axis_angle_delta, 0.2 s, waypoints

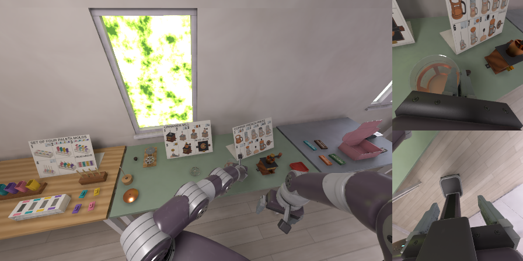R 311 -163 1285, 0 0 -100, 0 -100 0, 94. L 702 -28 1014, 77 3 -64, 4 -100 0, 10. Base. Camera 22 30 1867, 71 28 -65, 37 -93 0

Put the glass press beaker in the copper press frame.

right position: 0.0 0.0 0.0; rotation: -0.52 -0.85 -0.03 0.1
left position: 0.0 0.0 0.0; rotation: 0.95 -0.29 -0.13 0.1; gripper: 3.2
